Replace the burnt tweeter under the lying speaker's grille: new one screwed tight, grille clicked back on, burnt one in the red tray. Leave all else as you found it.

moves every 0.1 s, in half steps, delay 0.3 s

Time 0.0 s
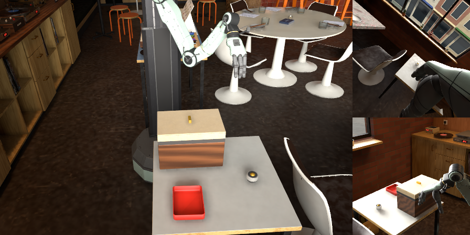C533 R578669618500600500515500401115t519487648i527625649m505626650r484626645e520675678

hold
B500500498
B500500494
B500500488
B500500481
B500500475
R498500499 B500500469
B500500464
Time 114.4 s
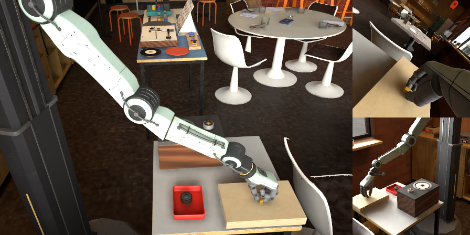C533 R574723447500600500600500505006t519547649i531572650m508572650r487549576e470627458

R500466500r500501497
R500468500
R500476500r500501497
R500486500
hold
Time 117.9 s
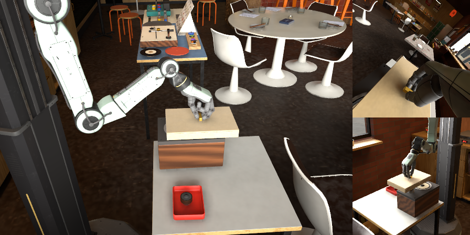C533 R519674517501600500600499505006t520547648i531572650m508572650r487552567e417649477

R488528514t503521492i498487495
R498518502
hold
hold
hold
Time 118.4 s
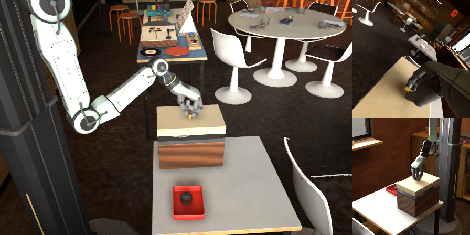C533 R510680529500600500600500505006t520547649i531572650m508572650r487552567e413650476

R500504498500502500500
R500508498500504500500
R500510498500504500500
R500508498
R500504500500502500500
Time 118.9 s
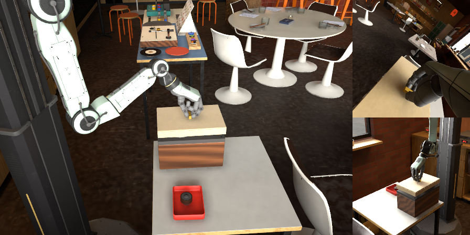C533 R510681528500600500600500504006t519547649i531571650m508572650r487552567e413650476

hold
hold
hold
R500502500500498500500
R500506500
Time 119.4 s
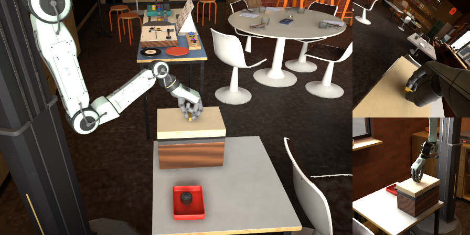C533 R510682528500600500600500502006t519547649i531571650m508572650r487552567e412650476

R500508500
R500508500
R498508500
R498510500
R500512500
R500516500
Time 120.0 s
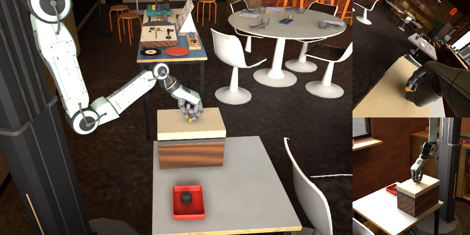C533 R510684528500600500600500503006t519547649i531571650m508572650r487552567e412650476

R500522498
R500528498
R500530500t503522491i498489496
R500526500
R500520500
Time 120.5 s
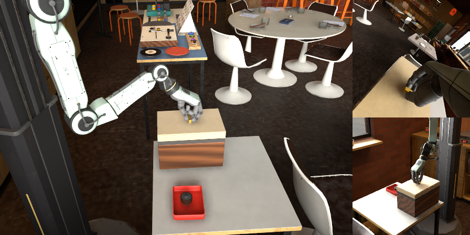C533 R510686528501600501600499503006t519547649i531571650m508572650r487552567e412650475

R500510500
R500502500
R500494498
hold
R500494500
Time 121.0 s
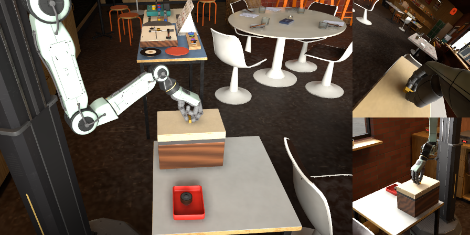C533 R510686528500600501600500503006t519546648i531571650m508572650r487552567e412650475

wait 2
R500496500t501512496i499494498m500495498
R500498500t500501500i500501500m500499500
Rt500499500m500501500
R500496500i500501500
R500484500m500501500
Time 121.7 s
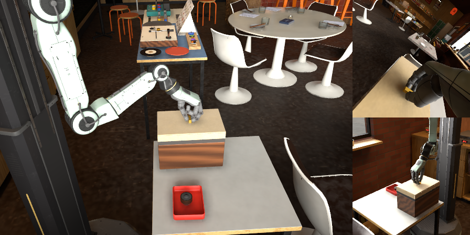C533 R510686528500600500600500503007t519546648i531571650m508572650r487552567e412650475

R498466498t500500499i500501500m500501500
R492446494t500495500i500505500m500505500r500500501
R484434490t500489500i500508500m500508500r500498505
R472432485t500487500i499510500m500510500r500497508
R461436479t500487500i499511500m500511500r500497508
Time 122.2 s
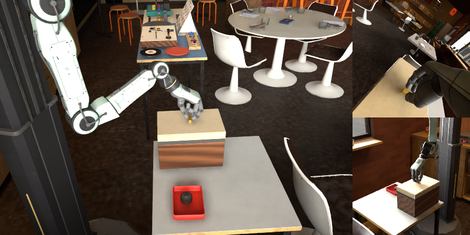C533 R510682528500600500600500503010t519545648i531573650m509574650r487552567e412650476

R465450481t500488500i500511500m500511500r500499506
R476468487t500491500r500500504
R488484494t500494500i500503500m500503500
Rm500499500
Ri500499500r500500501
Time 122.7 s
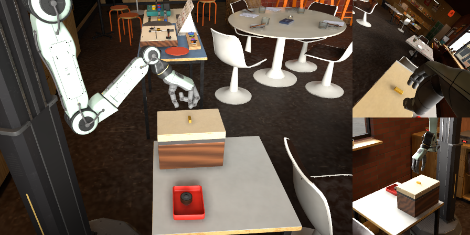C533 R503665524501600501600499503042t519527648i531588650m509589650r487548577e411650475

hold
hold
hold
hold
hold
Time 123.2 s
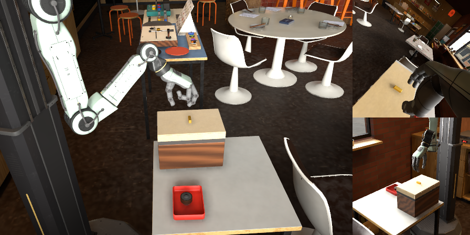C533 R501663524500600500600500503050t519522648i531591650m509591650r487548580e411650475

hold
hold
hold
hold
hold
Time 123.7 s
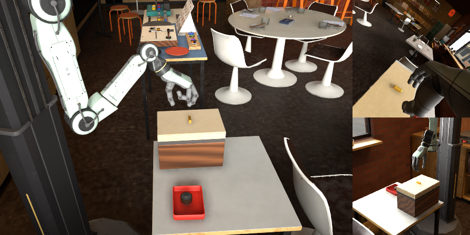C533 R501663524500600500600500503050t519522648i531591650m509591650r487548580e411650475

hold
hold
hold
hold
hold
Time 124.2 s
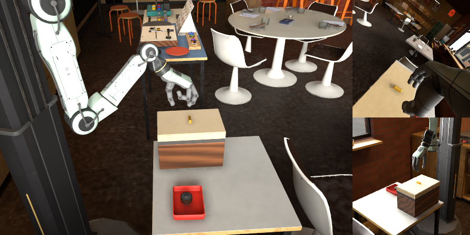C533 R501663524500600500600500503050t519522648i531591650m509591650r487548580e411650475

done
